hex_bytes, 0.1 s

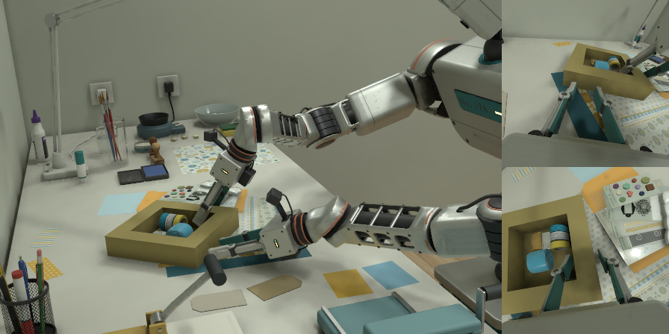R -138 567 1395, -49 85 21, 38 0 92, 59. L -92 576 1217, -87 34 36, 39 0 92, 40. Camera 605, -2 31 95, 100 6 0

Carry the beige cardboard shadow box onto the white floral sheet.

800800800800800800DEA800800800800800800B84
